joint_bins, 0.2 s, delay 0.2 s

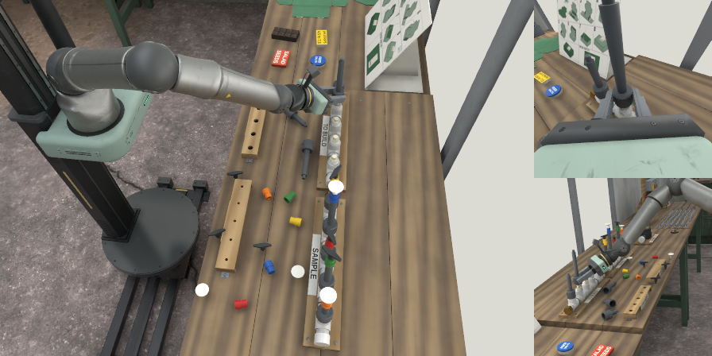R joints 30 62 46 100 -44 -18 -14, 723 158 118, 69 59 -42, 65 -76 0, 33. Torso joints 537. Camera 700 -746 959, -13 57 -81, 99 15 -5

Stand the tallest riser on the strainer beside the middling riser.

127 132 126 126 127 126 127 3 128
